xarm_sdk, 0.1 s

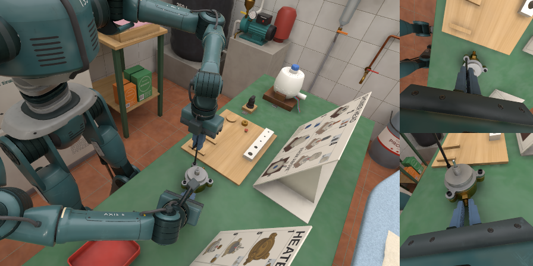R 496 -10 18, -10 79 -60, 99 13 0, 11. L 458 91 132, 0 -1 -100, 100 -7 0, 4. Base. Camera 640 -383 652, -26 68 -68, 88 46 12
right.set_servo_cartesian([495.6, -10.0, 17.9, -179.9, -53.0, 97.2])
right.set_gripper_position(87)
left.set_servo_cartesian([457.7, 90.6, 131.8, 179.8, 0.6, 86.0])
left.set_gripper_position(34)
base.move(0.0, 0.0, 0.0)

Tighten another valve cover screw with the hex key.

right.set_servo_cartesian([495.6, -10.0, 17.9, -179.9, -53.0, 97.4])
right.set_gripper_position(0)
left.set_servo_cartesian([457.5, 90.6, 128.5, 179.9, 0.7, 85.7])
left.set_gripper_position(0)
